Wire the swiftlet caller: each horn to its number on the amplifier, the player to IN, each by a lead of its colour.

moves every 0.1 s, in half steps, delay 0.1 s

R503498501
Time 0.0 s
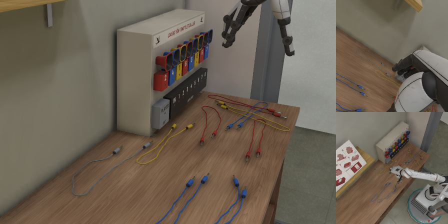C522 R564568523501600500409500542136t521485675i530648677m506649678r482650673l460647646e689540539

Ri499500500m500498500
Ri497500500m500473498r500485502l500497502
Ri494500500m501437479r501441491l502469509
Ri493500499m502425446r502417458l509424494
Rm503449441r503434425l510416453
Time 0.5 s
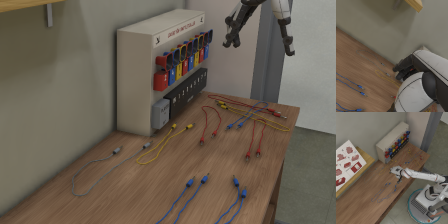C522 R564568523501600501409501543116t521484675i525648677m506596664r483603669l462623654e689540539

Rm502481460r501474440l505453435
Rm501496486r501495474l502489452
Rm500499491r501500497l500500485
Rr501500497l501500497
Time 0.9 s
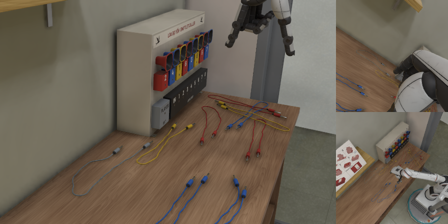C522 R564568523501600501410500543097t521484675i522643678m509562612r485556599l470555589e689540539

Rr500501495l501500497 B502504500
Rl500501496 B508515500
R498500501r500500497l500500498 B516530500
Rl500501499 B522541500
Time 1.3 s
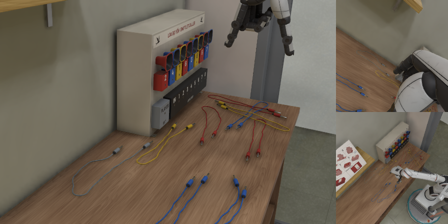C522 R561567521500600500409500542097t521484675i522643678m509562606r486557595l470555585e683540535

B525546500
B524545500
B520539500
B514528500
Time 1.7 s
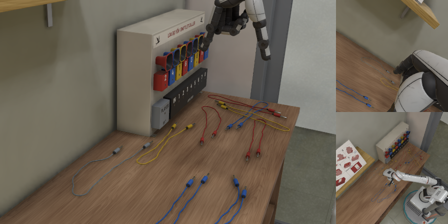C522 R541568507501600501409501543097t521484675i522643678m509562606r486557594l469556585e665540521

B507514500
hold
hold
hold
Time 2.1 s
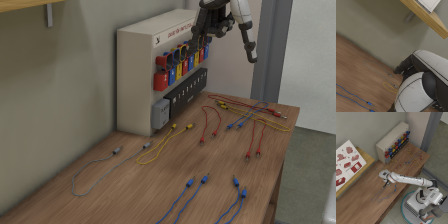C522 R537568504501600501410501543097t521484675i522643678m509562606r486557594l469556585e662540519

hold
hold
hold
hold
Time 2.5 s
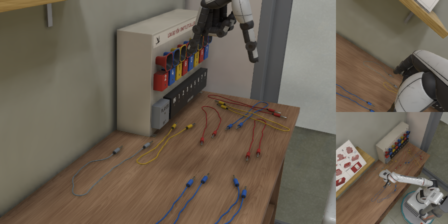C522 R537568503501600501409500542097t521484675i522643678m509562606r486557594l469556585e662540519

R503514521495498503500t500504501i500498500
R504530540491494504500t500509501i500492500
R507546561489492505500t500513501i500492499
R507558574489492505500t500513500i500493498
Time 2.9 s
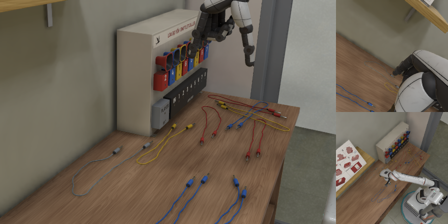C522 R537574510499600495408501539082t522494677i522634679m509562606r486557594l469556585e668541520

R507566581490494507500t500512500i500492499
R507568583492496506500t500512500i500488500
R508566582494496505500t500513500i500486500
R508566582493496503500t500512500i500486497
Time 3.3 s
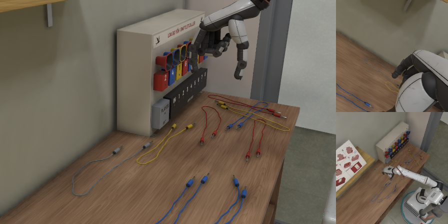C522 R538589527496599488406501534059t522511677i522620678m509562606r486557594l469556585e675541517

R507566583493496503500t500510499i500487489
R507568583494496505500t500509494i501488481
R507568583494496505500t500510487i502489484
R507568581493496503500t501508485i502490491
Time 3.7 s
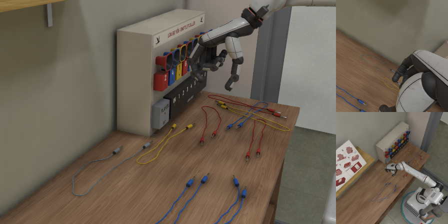C522 R539604545494598481405500530035t522525670i523601659m509562606r486557594l469556585e672541515

R507568581493496503500t500503492i501490498
R507568581495496503500t501506491i500494500
R506568582495496503500t502511493i501495500
R507570579495496503500t502510495
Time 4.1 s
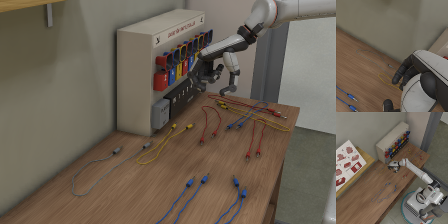C522 R540619562494596475403500526021t523535656i524592657m509561606r486557594l469556585e663540518

R507568579493496503500t501507499
R507568581493496503500t500503500i500499500
R507568581494496501500t500502500
R507570579494496501500t500502500
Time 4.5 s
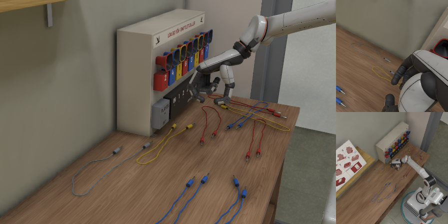C522 R541634579493595468403501522013t524542655i525590657m509561606r486557594l469556585e650542530

R506570577493496503500t500501499i500496499m500500499r500500499l501500499
R506568577493496503500t500501500i500499500m500501500r500499500l501500500
R507568579493496503500r500500501
R508570576492496502500m500500501
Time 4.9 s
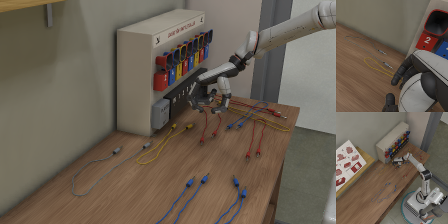C522 R542650596493592461402500518011t524543655i525589657m509562605r486557594l470556584e639548547

R508570574492494502500
R506566568492494502500
R505554553493496503500r500500499
R504542536495496503500
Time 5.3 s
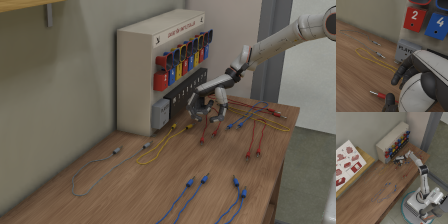C522 R543664610494589454401500513011t524543655i525589657m509562606r486557594l470556585e632559565

R503520516
hold
R501496497
hold
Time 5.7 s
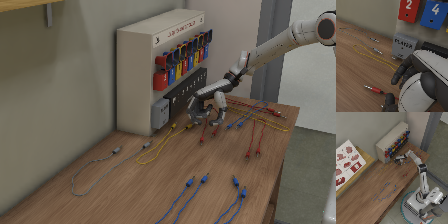C522 R544667613494588453401500512011t524543655i525589657m509562606r486557594l470556585e631562568

hold
hold
R501496497
hold
R502496499
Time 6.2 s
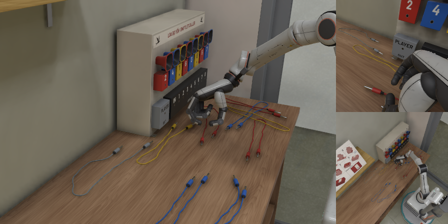C522 R544667613494588454401500513011t524543655i525589657m509562606r486557594l470556585e631562568

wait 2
R501498497
R499502489
R493512477
R487522464500498500500
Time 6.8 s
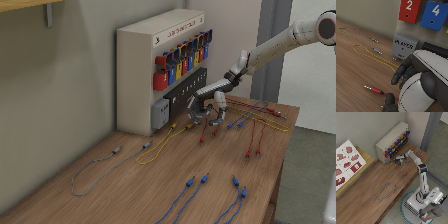C522 R543667611494588454401500513011t524543655i525589657m509562606r486557594l470556585e630561567

R485526459
R487530464500498500500
R493530477
R497526488
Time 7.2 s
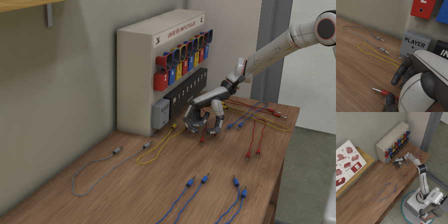C522 R540674604495588453401500511011t524543655i525589657m509562606r486557594l470556585e628562566

R500510496500500500500
R502500499
hold
hold
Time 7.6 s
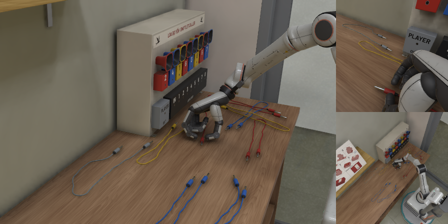C522 R540676603495588453401500511011t524543655i525589657m509562606r486557594l470556585e627562566

R502500499
R503504501
R501506502
R500504500
R501504497
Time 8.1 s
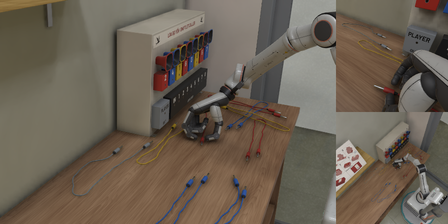C522 R540678603495588453401500511011t524543655i525589657m509562606r486557594l470556585e627563567

R502504499
R502506499
R502498499
Ri499501500
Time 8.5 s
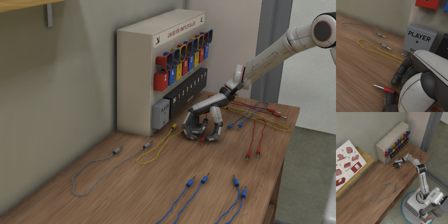C522 R540678603495588453401500511011t525543655i525589657m509562606r486557594l470556585e627563567

hold
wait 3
R502496499t500505500i501495500
R502496499501498502500
Rt500504500i501495500
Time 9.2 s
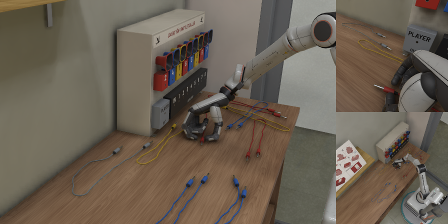C522 R540678603495588453401500510006t525547655i525586657m509561606r486557594l470556585e627563567

Rt500502500i500495500
Rt500502500i500495500
Rt500503500i500495500
Rt500504500i501494500
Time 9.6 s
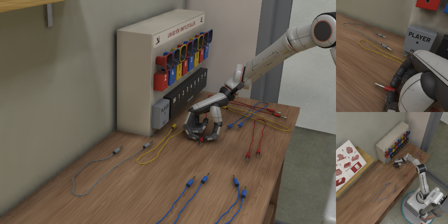C522 R540678603495588453401499510000t525550655i526581657m509561606r486557594l470556585e627563567

Rt500500499i500499500
Rt500501499i500497498m500500499r500500499l500500499
R501498497t501504497i501495496m500500496r500500496l500500496
Rt501507497i501493496m500499495r500500496
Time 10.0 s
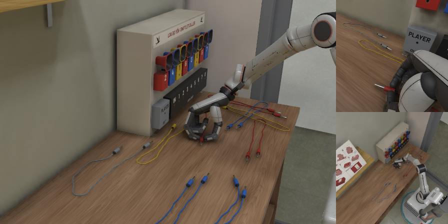C522 R540678603495588453401500510000t525550654i526579656m509561604r486557592l470556583e627563567

Rm500500495r500500496l501501496
R502496499500502500500t501509497i502493497m500500495r500500496l501501496
R503482501500508500500t501508497m500500495r500500496
R505464506500516500500t500505498i500495498m500500496r500501496l500501497
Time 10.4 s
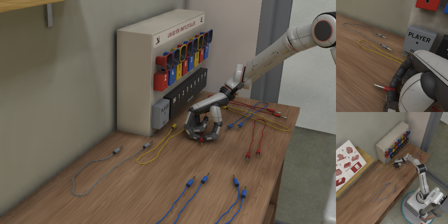C522 R540676603494588454401500513000t525552654i527579657m509561597r486557587l470557578e628562566

R503438516500524500500t500504498m500500496r500501496l500501497
R500418527500530500500t501505498m500500496r500501496l500501497
R499408536500532500500t501507497i501494496m500501496r499501497l500501497
R498408543500534500500i501493496r499502498
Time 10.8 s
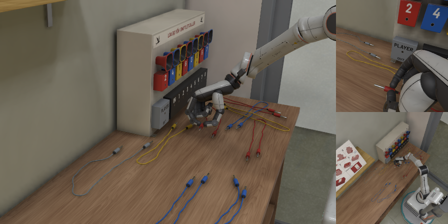C522 R539660609484588456406500534000t524551654i526579657m509562592r486558582l469558574e635554558

R498410547500534500500t501509496i501492496m500502498r499502498l500501498
R499412549502534499500i502491495m500502498
R500418551502534499500r500502499
R500424551502534499500t501511495i502490495r500502499
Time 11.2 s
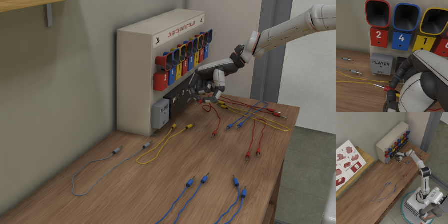C522 R538642621473588461418500557000t524551654i526579657m509564589r486560580l469559572e640549551

R502432550502534499500
R503438547502534499500
R504448545502534499500
R504456545502534499500
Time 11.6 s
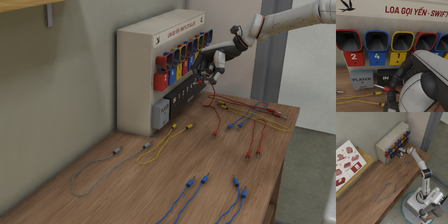C522 R538628632465589470436500577000t524552654i526579657m509564589r486561579l469559572e643547547

R505468544502534499500
R506476541502534499500
R507486539502536499500
R510494535502534499500
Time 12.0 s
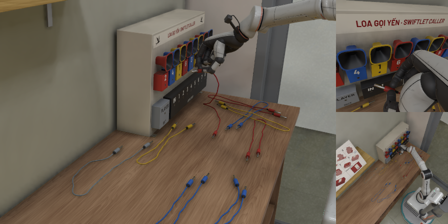C522 R539623643458589480459501591000t524552654i526579657m509564589r486561579l469559572e643546545

R510506531502534499500
R509516529502534499500
R510526526501536497500
R511536523499536498500
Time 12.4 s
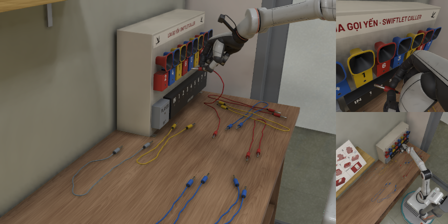C522 R541625651455589492484501599000t524552654i526579657m509564589r486561579l469559572e642546545

R511548519501534497500
R512558516501532497500
R508566512502532499500
R505572506501532497500
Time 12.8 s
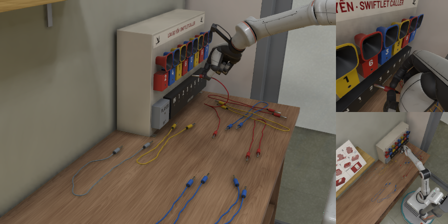C522 R543637656454589504509501600000t524552654i526579657m509564589r486561579l469559572e638548546

R501582502501530497500
R495592498501530497500
R488584494499526498500
R484564494499520498500
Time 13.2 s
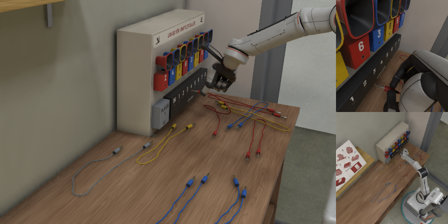C522 R542655656456589513530501595000t524552654i526579657m509564589r486561579l469559572e630553551

R487536495502510499500
R496516495502504499500
Rt502507497i501493497
R502498499t502505498i501495498
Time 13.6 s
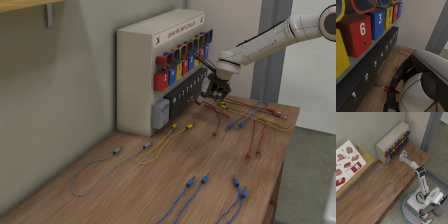C522 R540660656457589516535500594000t525552654i526579657m509564589r486561579l469559572e626555552

Rt501505498
hold
hold
R496496500499498498500
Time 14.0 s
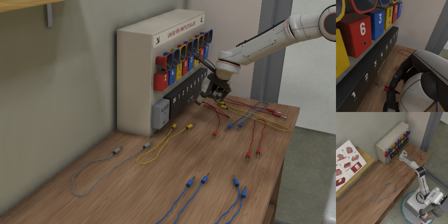C522 R540660656458589516535500594000t525551655i526579657m509564589r486561579l469559572e626555552

R488492503
R480490505499498498500
R480492505
R481496507499500498500
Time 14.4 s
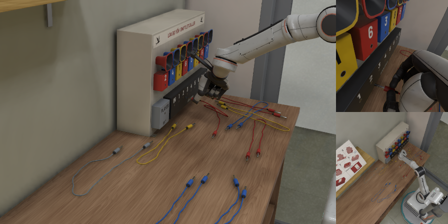C522 R536658657459590514534500594000t525551655i526579657m509564589r486561579l469559572e624556553

R481498507
R487498504
hold
hold
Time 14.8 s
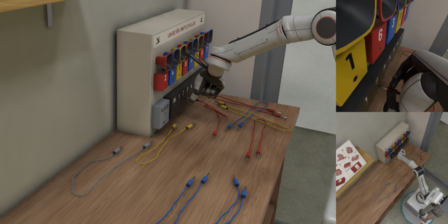C522 R533659658460590514534500594000t524551655i526579657m509564589r486561579l469559572e622558555

hold
hold
Rt502505498
hold
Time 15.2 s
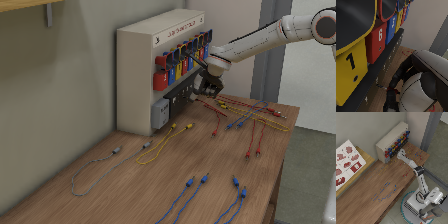C522 R533658658459590514534500594000t525551655i526579657m509564589r486561579l469559572e622558554

Rt502506498i501494497
Rt501507497i501493496
Rt501509496i501492496
R503500501501502497500t502510495i502491495
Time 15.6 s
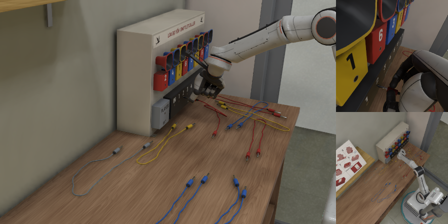C522 R533658658459590514534500594000t525551655i526579657m509564589r486561579l469559572e622558554

R504504503500504496500t501506497i501494497
R497504504
R487500506
R487498506
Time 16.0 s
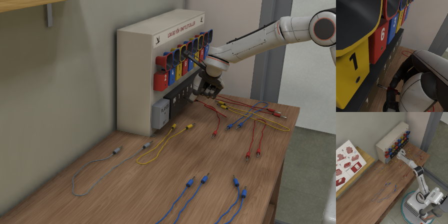C522 R532659660461591515535500594000t525551655i526579657m509564589r486561579l469559572e620560556

R495498503500502500500
hold
Rt502508496i502493496
Ri501493497
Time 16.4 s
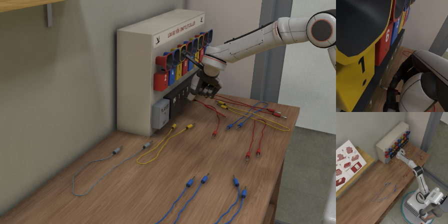C522 R531659660462591515536500593000t525551655i526579657m509564589r486561579l469559572e620560556

Ri501492496
R501498502503498505500t502514494i502487493m500499501r500500501l501500501
R497500504504496509500t503520490i504482489
R495500504503494512500t504523488i505480487m500500501
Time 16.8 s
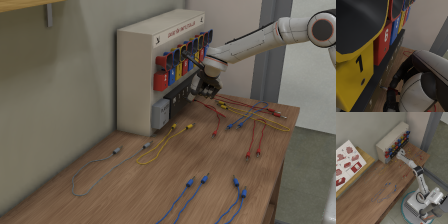C522 R531659660459590516535499594000t524551655i526578657m509563589r486561580l469559573e620560556

R494500505503494512500t504524487i504479486m500501500r500500499
R491500504503496507500i505479486
R487500504
R485498505501500502500
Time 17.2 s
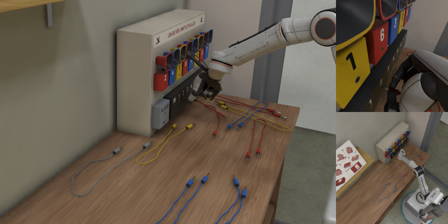C522 R530659660454587516532499595000t522552654i526578657m509564589r486561580l469559573e622559556

R483498506
R481500507
R479500508
R477500509t507523489i505478486
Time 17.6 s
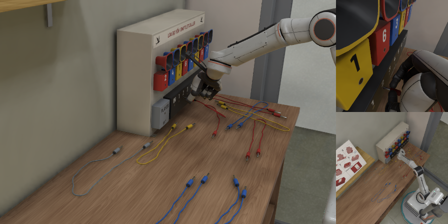C522 R529659661453587517533500594000t521552654i526578657m509564589r486561580l469559573e621560556

R476500509
R477500509
R485504505
R490500502t503520490i504482489
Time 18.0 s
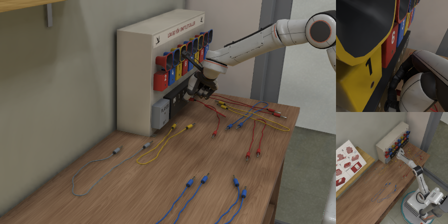C522 R526659662453587517533499594000t524555653i527575655m509564589r486561580l469559573e619561557

hold
hold
R498500501t502512494i502489493
R504500498500500500500t500502499i500498499
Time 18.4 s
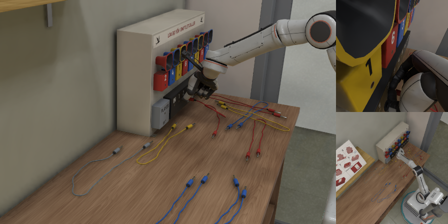C522 R526659662453587517532499595000t524555653i527575655m509564589r486561580l469559573e619561557

Rt500499500i500501500
R504500498t500498500i500502500
R513500496t500497500i500502500
R523500491500502500500t499497500i499503500
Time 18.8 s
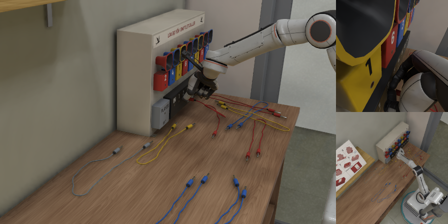C522 R526659661453587517533499594000t525552654i527577655m509564589r486561580l469559573e620561557

R526500490500504500500t499493501i499509500m500498504r500499502l500498503
R526502490499504498500t499492501i499510500m500499505r500495505l501497504
R523498491t500495501i499507501m500499510r500497508l501496505
R523498491499502498500t501500500i499502501m500499510r500499505l501499507
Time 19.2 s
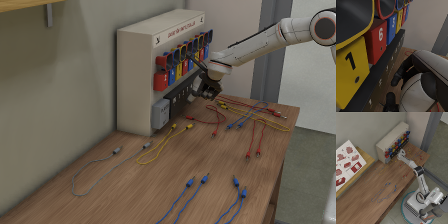C522 R532660660454587518535499594009t524544655i525587656m509562596r486557585l469556577e622558555

R524500491499504498500m500500508r500500503l501500505
R523498491t500502500r500500503l500501504
Ri500499500m500500503r500500503l500500503
R505498497r500500503
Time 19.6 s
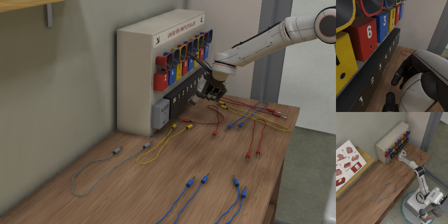C522 R536660658455587518537499593007t524546655i525588656m509562604r486557590l469556583e624557553

Rr500500503
R502498499r500500503l501500501
R499500498t500497500i500502500
R493514486
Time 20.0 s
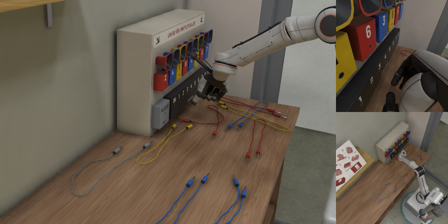C522 R536660658455588518537499593008t524546655i525588657m509562605r486557594l470556585e624557553

R484528472498498501500
R478536464
R477540462499498498500
R480544463499496498500
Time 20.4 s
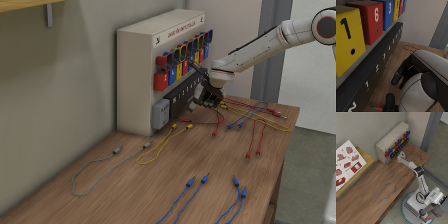C522 R532668651455588517536500593011t524543655i525589657m509562605r486557594l470556585e621558553

R482546467
R491544480
R496538491
R499518498
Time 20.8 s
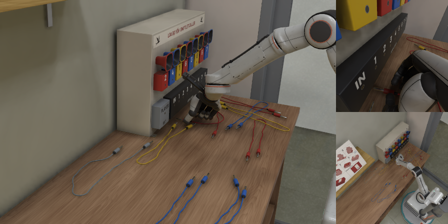C522 R529677647455588516534500594011t524543655i525589657m509562605r486557594l470556585e616561554

R502504499
hold
hold
hold
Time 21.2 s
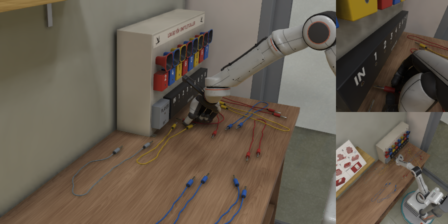C522 R529678646455588516534500594011t524544655i525589656m509562605r486557594l470556585e616562554

hold
R503500501i500501500
hold
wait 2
R502498499501498497500t500503500i500498500
